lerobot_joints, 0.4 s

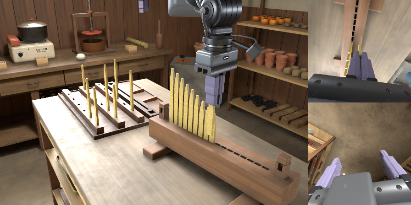R joints -20 121 19 116 -73 24 130, 397 -431 1193, 0 0 -100, 0 -100 0, 94. L joints 48 127 -125 57 -30 54 10, -212 828 1109, 0 0 -100, 55 83 0, 6. Torso joints 692. Base. Camera -267 1495 1376, 27 -88 -39, -96 -29 -1
{"right_j1.pos": -19.6, "right_j2.pos": 120.6, "right_j3.pos": 18.5, "right_j4.pos": 116.0, "right_j5.pos": -73.1, "right_j6.pos": 23.8, "right_j7.pos": 129.8, "right_grip.pos": 100, "left_j1.pos": 48.1, "left_j2.pos": 126.7, "left_j3.pos": -125.5, "left_j4.pos": 57.2, "left_j5.pos": -30.1, "left_j6.pos": 53.9, "left_j7.pos": 10.1, "left_grip.pos": 6, "t1.pos": 692.5, "forward.pos": 0.0, "left.pos": 0.0, "turn_left.pos": 0.0}

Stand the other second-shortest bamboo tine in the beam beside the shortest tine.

{"right_j1.pos": -19.7, "right_j2.pos": 120.6, "right_j3.pos": 18.6, "right_j4.pos": 116.1, "right_j5.pos": -73.1, "right_j6.pos": 23.8, "right_j7.pos": 129.9, "right_grip.pos": 100, "left_j1.pos": 52.6, "left_j2.pos": 129.3, "left_j3.pos": -129.3, "left_j4.pos": 60.7, "left_j5.pos": -28.9, "left_j6.pos": 49.5, "left_j7.pos": 9.3, "left_grip.pos": 0, "t1.pos": 692.5, "forward.pos": 0.0, "left.pos": 0.0, "turn_left.pos": 0.0}
